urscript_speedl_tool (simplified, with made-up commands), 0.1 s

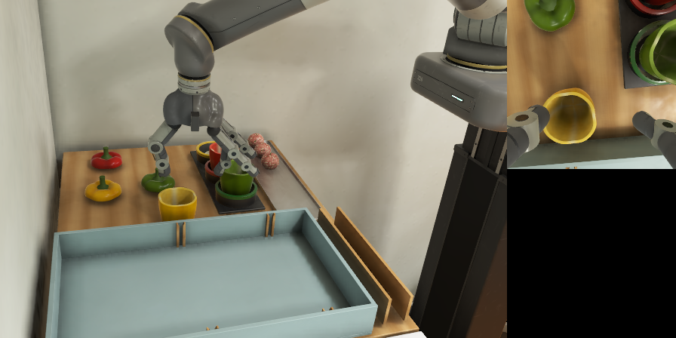R -92 471 923, -2 99 13, 99 0 15, 87, tips 0 -56 176, 30 125 157, 0 54 178, -30 121 160. Camera 596, 3 45 89, 100 -7 0

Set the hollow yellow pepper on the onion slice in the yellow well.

speedl(in_tool([-0.068, -0.084, 0.041, -0.04, -0.29, 0.08]), a=5)
rq_move(109)
set_thumb([0.000, 0.000, 0.000])
set_index([0.000, 0.000, 0.000])
set_middle([0.000, 0.000, 0.000])
set_ring([0.000, 0.000, 0.000])
